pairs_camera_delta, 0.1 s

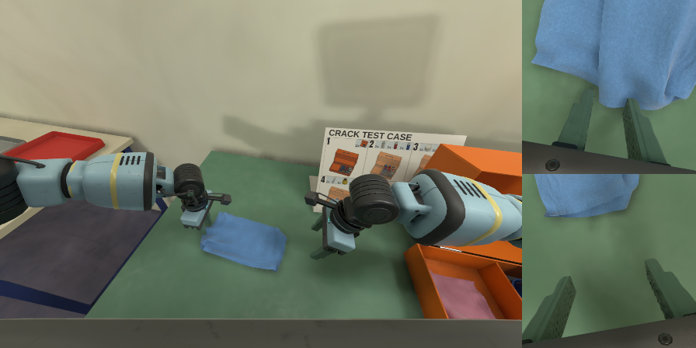R 149 180 470, -27 64 72, 24 -68 70, 70. L -184 173 577, -2 74 67, -16 66 -73, 30. Base. Head 0 44. Camera 550, 0 -72 -70

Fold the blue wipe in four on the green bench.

R: position x=+0 y=+0 z=+0 | L: position x=-2 y=+7 z=+6 rotation rx=-0.1 ry=+0.0 rz=+0.0 grip=-3 | head pan=+0.0 tilt=+0.1
